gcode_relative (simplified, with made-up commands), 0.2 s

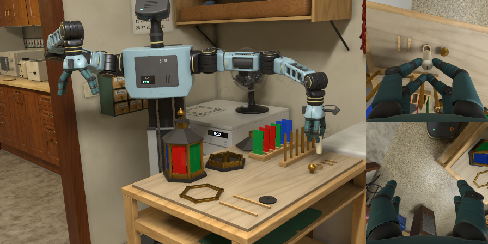R 524 -218 374, 0 0 -100, 0 100 0, 112, tips 19 -66 131, 19 66 131, -19 66 131, -19 -66 131. L 384 657 135, 0 0 -100, 87 -49 0, 14, tips 19 16 130, 19 -15 131, -19 -6 131, -19 4 131. Base. Camera 2022 368 616, -96 -13 -24, -12 99 -6

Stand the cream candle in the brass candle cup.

T2 G91 G1 X-0.4 Y-0.2 Z22.4 A0.0 B0.0 C0.0 S0.3
